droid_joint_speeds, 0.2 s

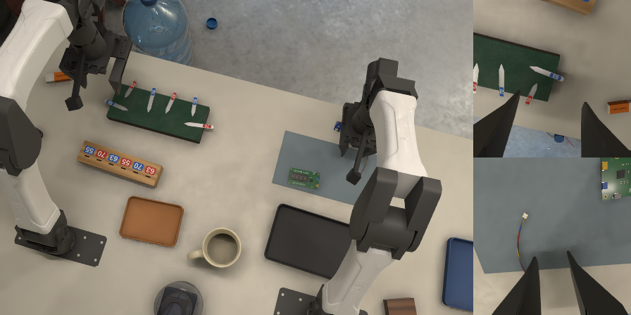R joints 3 35 82 65 91 -2, 425 -287 24, -3 -2 -100, -10 100 -2, 36. L joints 0 25 76 79 88 2, 397 294 109, -2 -4 -100, -4 100 -4, 75. Camera 115 -81 943, 24 5 -97, 27 -96 1

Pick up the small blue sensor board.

[0.00, 0.00, 0.00, 0.00, 0.00, 0.00, 0.52, 0.00, 0.00, 0.00, 0.00, 0.00, 0.00, 0.00]
